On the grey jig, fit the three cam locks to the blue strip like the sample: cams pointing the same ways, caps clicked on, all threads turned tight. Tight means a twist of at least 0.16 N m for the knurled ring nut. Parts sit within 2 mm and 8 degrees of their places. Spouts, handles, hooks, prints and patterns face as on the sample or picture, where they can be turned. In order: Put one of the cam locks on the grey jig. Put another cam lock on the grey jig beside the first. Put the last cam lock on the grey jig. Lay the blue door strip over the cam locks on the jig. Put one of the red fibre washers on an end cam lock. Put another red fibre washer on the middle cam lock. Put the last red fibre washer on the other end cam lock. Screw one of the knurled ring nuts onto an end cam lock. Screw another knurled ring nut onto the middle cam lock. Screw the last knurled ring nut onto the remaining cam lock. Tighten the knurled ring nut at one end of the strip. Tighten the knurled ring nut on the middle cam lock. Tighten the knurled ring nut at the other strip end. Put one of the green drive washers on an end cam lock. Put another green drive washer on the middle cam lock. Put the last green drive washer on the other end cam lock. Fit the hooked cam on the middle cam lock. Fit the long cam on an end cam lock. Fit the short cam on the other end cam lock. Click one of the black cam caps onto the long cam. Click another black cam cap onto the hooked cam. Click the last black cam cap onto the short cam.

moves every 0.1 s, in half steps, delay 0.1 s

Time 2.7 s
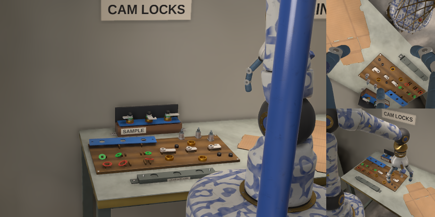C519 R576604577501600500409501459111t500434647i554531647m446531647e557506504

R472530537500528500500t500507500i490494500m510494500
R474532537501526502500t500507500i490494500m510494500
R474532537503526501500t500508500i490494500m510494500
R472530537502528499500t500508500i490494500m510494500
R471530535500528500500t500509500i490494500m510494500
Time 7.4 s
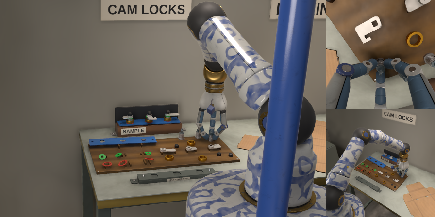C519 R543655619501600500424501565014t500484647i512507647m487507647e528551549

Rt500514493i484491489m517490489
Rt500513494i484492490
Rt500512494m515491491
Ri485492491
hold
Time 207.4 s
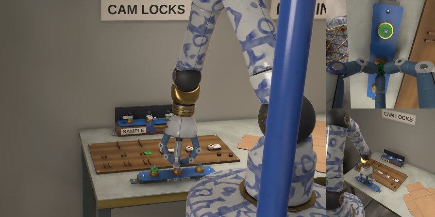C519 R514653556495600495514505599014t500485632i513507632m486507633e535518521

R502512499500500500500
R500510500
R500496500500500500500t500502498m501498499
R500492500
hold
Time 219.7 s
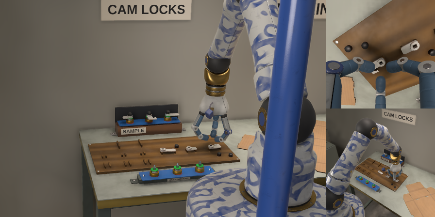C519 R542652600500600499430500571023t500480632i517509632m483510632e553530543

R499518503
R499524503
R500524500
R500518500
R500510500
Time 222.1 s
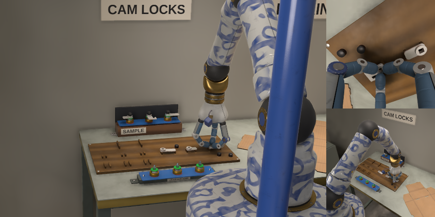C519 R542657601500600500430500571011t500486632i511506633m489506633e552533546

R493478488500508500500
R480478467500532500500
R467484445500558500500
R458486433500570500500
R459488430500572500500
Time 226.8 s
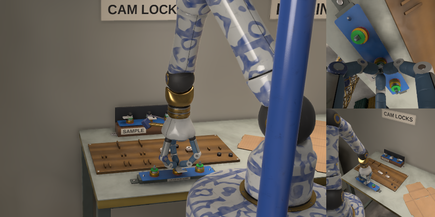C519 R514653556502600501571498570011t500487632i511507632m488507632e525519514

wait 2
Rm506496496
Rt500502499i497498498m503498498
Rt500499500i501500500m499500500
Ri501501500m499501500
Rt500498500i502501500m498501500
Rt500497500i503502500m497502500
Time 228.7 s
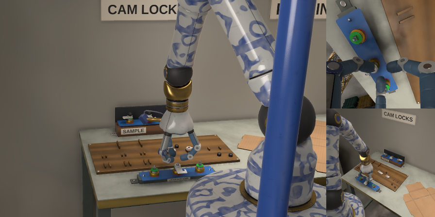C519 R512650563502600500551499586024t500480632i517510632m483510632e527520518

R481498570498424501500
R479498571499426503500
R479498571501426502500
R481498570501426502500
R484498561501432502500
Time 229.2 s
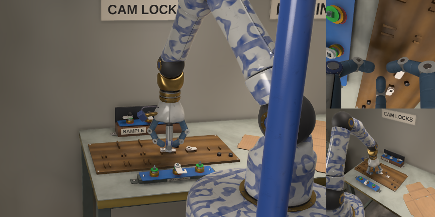C519 R506650583501600499478501598024t500480632i517510632m483510632e530527531

R486500551501442502500
R490504534501462502500
R495512519500484500500
R499512507500496500500
hold
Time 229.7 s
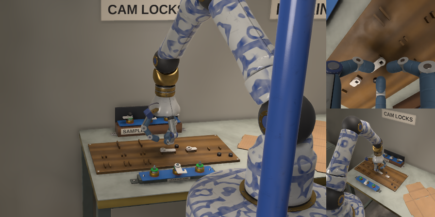C519 R504651591501600499451501587024t500480632i517510632m483510632e531533537

hold
hold
R500506500
R500512500
R500520500503502501500
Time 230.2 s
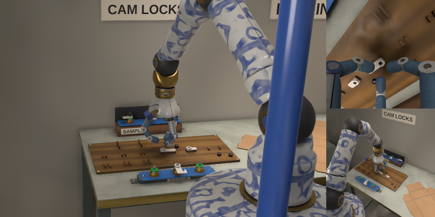C519 R504653592500600499451501587024t500480632i517510632m483510632e531533538

R500524500
R500520500500500500500
R501512502
hold
R500502500
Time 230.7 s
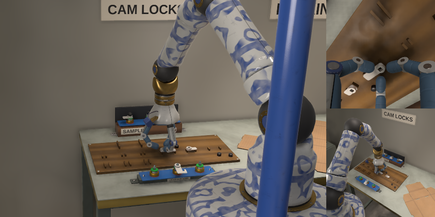C519 R504657592500600500451500587024t500480632i517510632m483510632e530535540

Rt500503500i498498500m502499500
Rt500505500i496497500m504497500
hold
Rt500504500i496498500m504497500
Rt500503500i496498500m504498500
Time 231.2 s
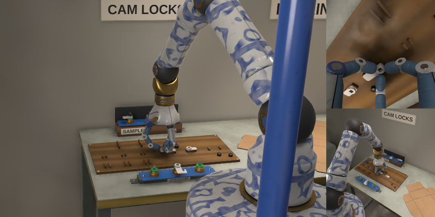C519 R504657592500600500451500587013t500485632i513507632m487507632e530535540

Rt500503500i496498500m504498500
Rt500504500i496498500m504498500
Rt500499500i499500499m501500499
Rt500501499i496498497m503498497
Rt500503497i493496495m506496495
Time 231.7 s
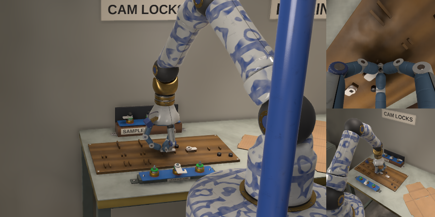C519 R504657592500600500451500587010t500486633i511506633m489507633e530535540

Rt500505497i493496495m507496495
hold
hold
R504488494
R512476487t500505496
R532472463
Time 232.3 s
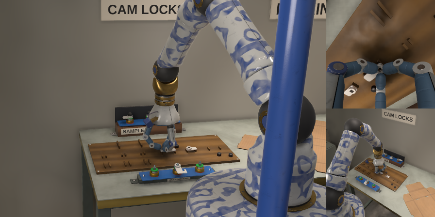C519 R505656591500600500451500587010t500486633i511506633m489506632e531533538

R550478438
R560480424
R563482420
R563482422
R562482425
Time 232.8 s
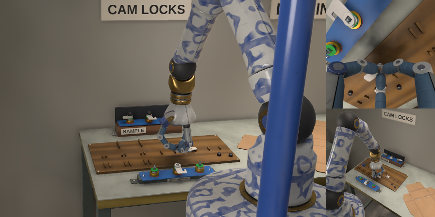C519 R518650574500600500451499587010t500486632i511506633m489506632e540520527

R555484432
R542490448
R528500467
R513510484
hold
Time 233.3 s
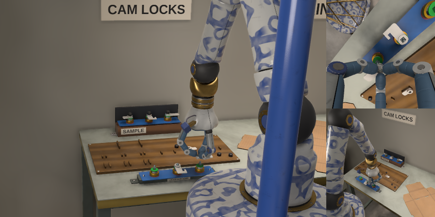C519 R530648560500600500451500587010t500486632i511506633m489507632e545514520

hold
R500500500
hold
hold
R502504499i493495495m506495496
R503508501
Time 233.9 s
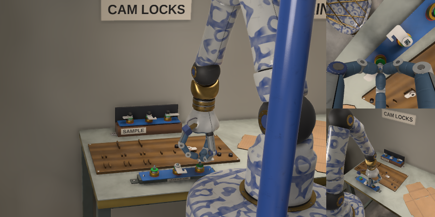C519 R530649560500600500451500587010t500486632i511506633m489506632e545515521

R501512502
R500512500
R500510500
R500510500
R500498500
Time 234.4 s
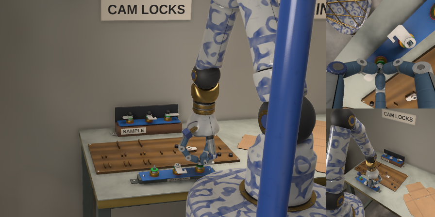C519 R530651560500600500451500587010t500485632i511505632m489506632e544516523

hold
hold
hold
hold
hold
hold
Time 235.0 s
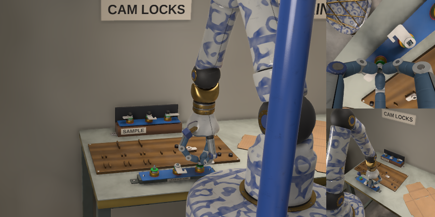C519 R530651560500600500451500587010t500485632i511506633m489506633e544516523

hold
R498500501
hold
R499502498
hold
R502500499
R504500500
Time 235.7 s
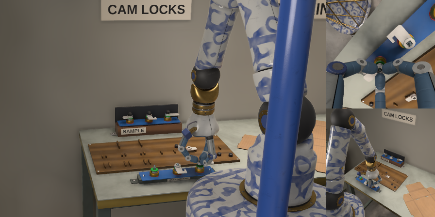C519 R530651560500600500451500587010t500485632i511506633m489506633e544516523

hold
R501502502
R500504500
R500508500
R500510500
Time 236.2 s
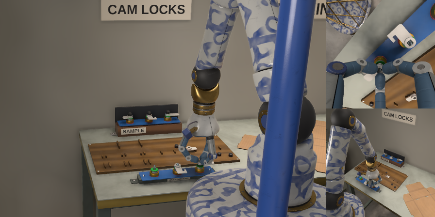C519 R530652560500600500451500587010t500486632i511506633m489506633e544516523

hold
hold
hold
Rt500505497i495496496m505497496
Rt500502499i498499499m502499499
Rt500499500i501500500m499500500
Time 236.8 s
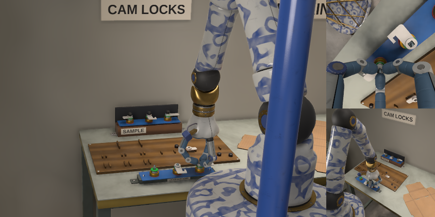C519 R530653560500600500451500587010t500486632i511506633m489506633e544517524

Rt500498500i501501500m499501500
Rt500497500i502501500m498501500
Rt500497500i503502500m497502500
Rt500496500i505503500m495503500
Rt500498500
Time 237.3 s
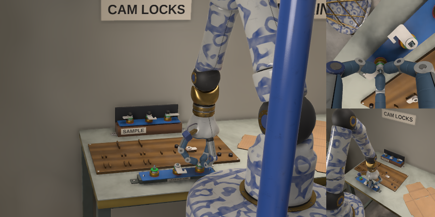C519 R530653560500600500451500587017t500482632i514507633m486507633e544517524

hold
Ri501501500m499501500
Rt500499500i501501500m499501500
R500488500
R499476507
R494476533500502500500
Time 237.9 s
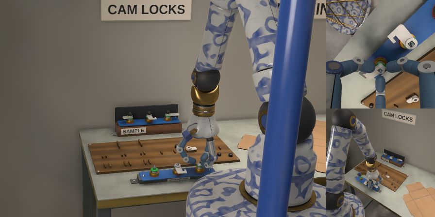C519 R530651560500600500451500587023t500480632i517510633m483510633e544516522

R490484565500504500500
R487494585500504500500
R486500592500506500500
R485502595500506500500
R486504592502506499500
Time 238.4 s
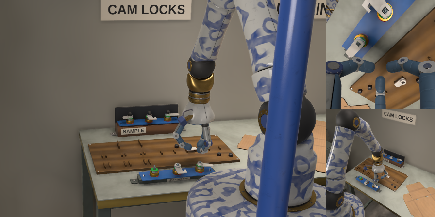C519 R527649579500600499455501589024t500480632i517510633m483510633e543522532

R489504578502504499500
R491504562
R492508540501502502500
R497514519
R500510504
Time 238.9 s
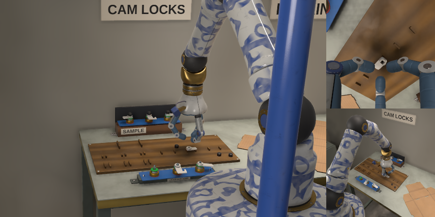C519 R524651596500600499457501590024t500480632i517510633m483510633e541530540

R500504500502500499500
hold
hold
R500506500
R500512500
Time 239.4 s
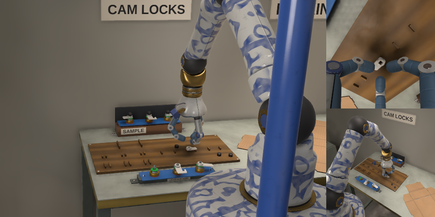C519 R524652596500600500457501591024t500480632i517510633m483510633e540530540

R500520500
R500524500
R500522500
R500514500
hold
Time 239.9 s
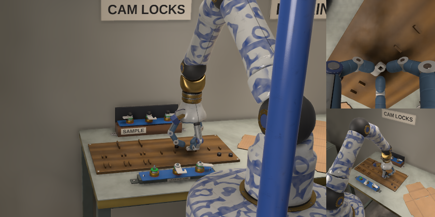C519 R524657596500600500457501590024t500480632i517510633m483510633e540533542

hold
Rt500503501i497499500m503499500
Rt500505501i495498500m505498500
Rt500505500
Rt500505500i496497500m505497500
Rt500504500i496497500m505497500
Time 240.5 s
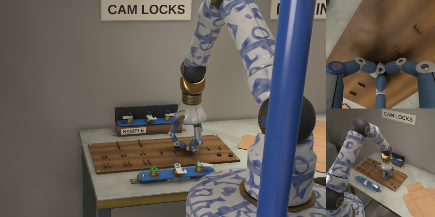C519 R524657596500600500457501590015t500485633i513508633m487508633e540533542

Rt500504500i496497500
Rt500505500i495497500m505497500
Rt500502498i497498497m503498497
Rt500503496i494497495m506497495
Rt500505494i492495492m508495492
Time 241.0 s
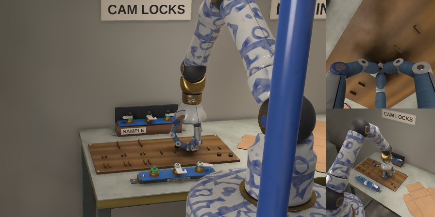C519 R524657596500600500457500590010t500487634i511507634m489506634e540533542

Rt500505496i492495494
Rm508496494
hold
hold
R496488495500496500500
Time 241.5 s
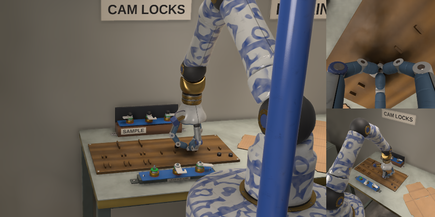C519 R524657596500600500457501590010t500487633i511506633m489506633e540533542

R493476488500486500500
R486478476500454500500
R481488464500420500500
R476492458500404500500
R475492454500402500500
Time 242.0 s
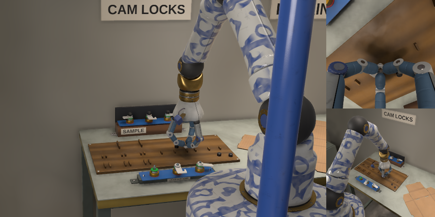C519 R521653590500600500425500566010t500487633i511506633m489506633e542528539

R472490453500402500500
R472492453497404499500
R474492452497404499500
R474494452498404501500
R472492453500402500500
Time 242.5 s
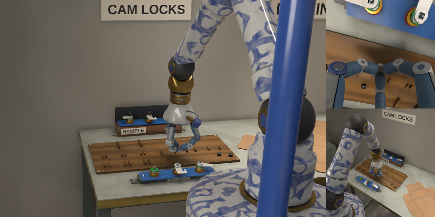C519 R513651576500600499404500473010t500487633i511506633m489506633e546524536

R472492453500402500500
R472492453498402501500
R475492454498404501500
R474492452500402500500
R474492452500402500500
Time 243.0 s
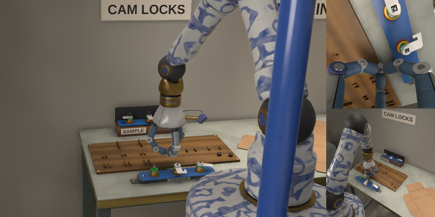C519 R505649564500600499461499408010t500487633i511506633m489506633e549522534

R472492453498402501500
R475492454498404501500
R477494460500412500500
R483496468500426500500i493495494m509497494
R487504479498456501500
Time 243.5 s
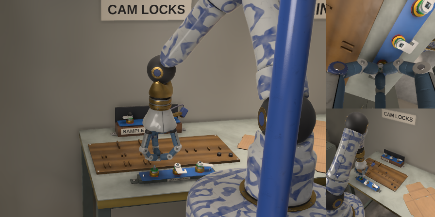C519 R499647553500600499535499406010t500487633i511506633m489506633e550522535

R493512488498480501500
R498510494
hold
hold
R500500500
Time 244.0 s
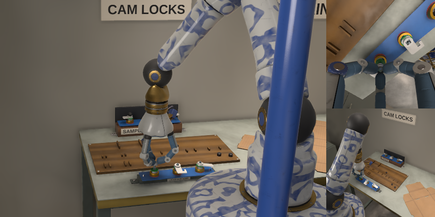C519 R498649551499600498548499412010t500487633i511506633m489506633e549523536

hold
R500504500
R500508500502502499500
R500512500
R500512500
R500510500
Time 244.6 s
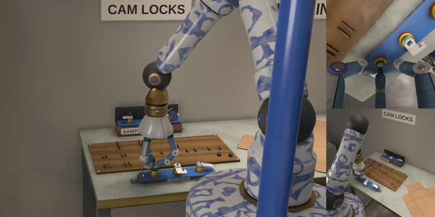C519 R498651551500600499548499412010t500487633i511506633m489506633e548524536

R500510500
R500510500
hold
R500500500
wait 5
Rt500504498i494496496m507498496
Rt500501499i498499499m502499499
Rt500499500i501500500m499500500
Rt500498500i501501500m499501500
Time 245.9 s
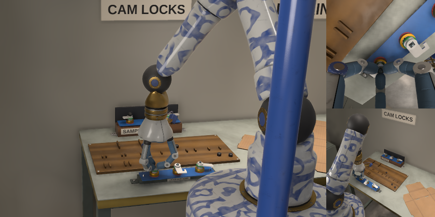C519 R498653551500600499548499412010t500486633i512506633m489506633e547525537

Rt500497500i502501500m498501500
Rt500497500i503502500m497502500
Rt500496500i504503500m495503500
hold
hold
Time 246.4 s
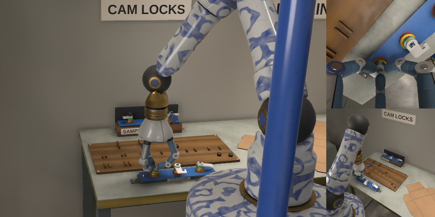C519 R498653551500600499548499412019t500482633i515509633m485508633e547525537

Rm499501500
R501496502
R503482503
R512470508500504500500
R535476527500518500500
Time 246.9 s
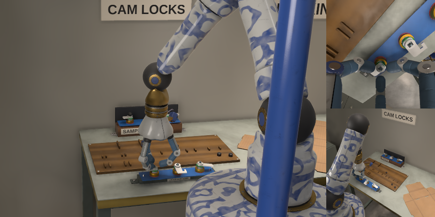C519 R499649552500600499547499412022t500481633i516510633m483509633e549523536

R558490548500536500500t500501500i499499500m501500500
R574500560500544500500m501499500
R578502563500544500500
R578502563500544500500
R580504563500544500500
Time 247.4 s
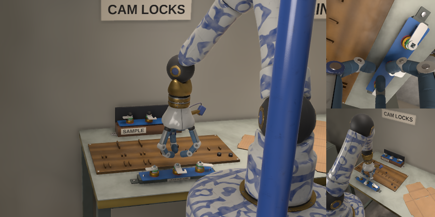C519 R517648567499600499511499401020t500482633i515509633m484509633e560522536

R577504562502544499500
R578502563502544499500
R580502563500544500500
R577504562500542500500
R568504555502540499500
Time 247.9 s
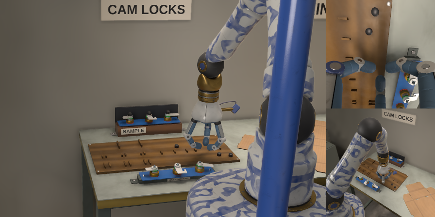C519 R540650585499600499468499405020t500482633i515509633m484509633e570525539

R555504545501534497500
R535508529501520497500
R517514515502508499500
R505510502
hold
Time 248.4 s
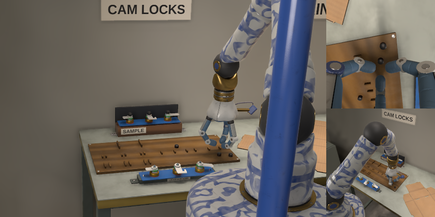C519 R547652590499600500456500410020t500482633i515509633m484509633e573527541

R500500500
hold
hold
R500506500498500501500
R498514501
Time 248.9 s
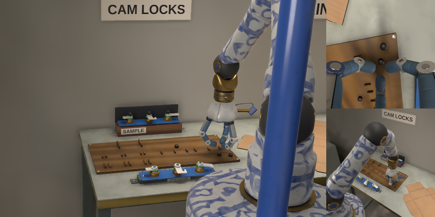C519 R547653590499600499456499410020t500482633i515509633m484509633e573528542

R498524501
R498528501
R500522500
R500514500
hold
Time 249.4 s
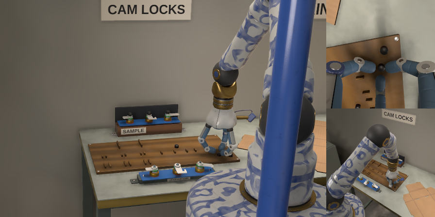C519 R547659590499600499456499410020t500482633i515509633m484509633e572531545

hold
hold
Rt500505500i495497500m505498500
hold
Rt500505500m505498500
Rt500505500i495497500m505497500
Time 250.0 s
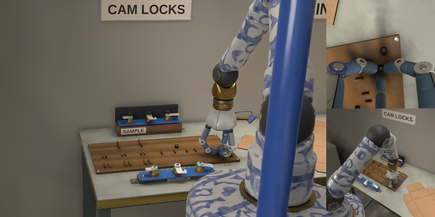C519 R547659590499600499456499410010t500486633i511506633m489507633e572531545

Rt500504500i495497500m505497500
Rt500505500i495497500m505497500
Rt500501498i497499497m503498497
Rt500504496i495497495m505497495
Rt500506494i492495492m508495492
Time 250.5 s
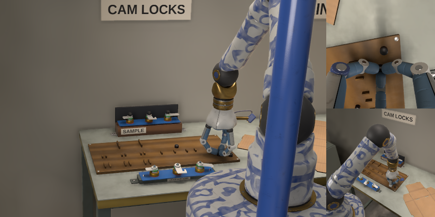C519 R547659590499600499456499410007t500488633i509505633m490506633e572531545

hold
Ri493495494m508495494
Rt500506496
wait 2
R495486493500502500500
R487472479500506500500
R473468450500516500500
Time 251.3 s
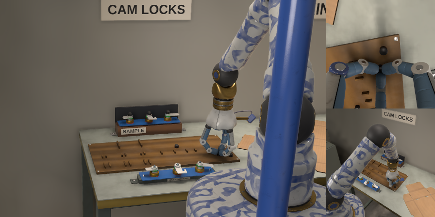C519 R546657589499600499455499411007t500488633i509505633m490506633e571529543

R458470422498524501500
R450472410498530501500
R450472408498530501500
R455476415497528499500
R462480427497524499500
